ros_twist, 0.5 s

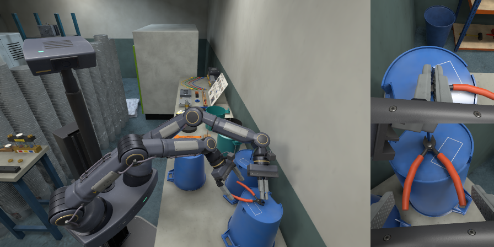R 577 232 257, 72 -6 -70, -8 -100 0, 110. L 688 224 285, 35 -71 -61, -90 -44 0, 4. Base. Camera 650 -318 908, -43 72 -54, 86 52 0

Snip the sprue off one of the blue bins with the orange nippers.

right_twist: {linear: {x: 0.000, y: 0.000, z: -0.016}, angular: {x: 0.00, y: 0.00, z: 0.00}}
right_gripper: {position: 0.070}
left_twist: {linear: {x: 0.000, y: 0.000, z: 0.000}, angular: {x: 0.00, y: 0.00, z: 0.00}}
left_gripper: {position: 0.000}
cmd_vel: {linear: {x: 0.000, y: 0.000}, angular: {z: 0.000}}
